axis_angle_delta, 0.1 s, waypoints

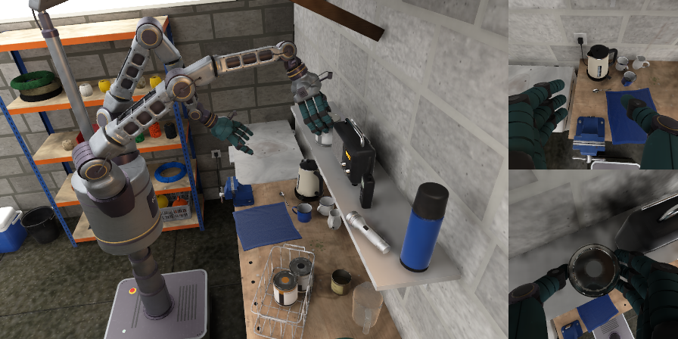R 1037 -117 1562, 47 -20 -86, -40 -92 0, 98, tips 0 -62 231, 37 57 234, 0 64 235, -37 56 234. L 696 253 1278, 72 4 -69, 4 -100 -1, 126, tips 0 78 232, 37 -75 234, 0 -76 234, -37 -76 234. Camera 623 -1464 2273, 5 82 -56, 99 -11 -7

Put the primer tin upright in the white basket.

right position: -1.6 -0.5 1.7; rotation: -0.91 0.26 0.32 0.3; gripper: 8.3; thumb: 0.0 2.2 -0.4; index: 0.0 -1.0 -0.1; middle: 0.0 -1.7 -0.2; ring: 0.0 -0.8 -0.1
left position: 0.1 -0.1 0.0; rotation: 0.75 -0.57 0.32 0.1; gripper: 12.6; thumb: 0.0 0.1 0.0; index: 0.0 0.0 0.0; middle: 0.0 0.0 0.0; ring: 0.0 0.0 0.0
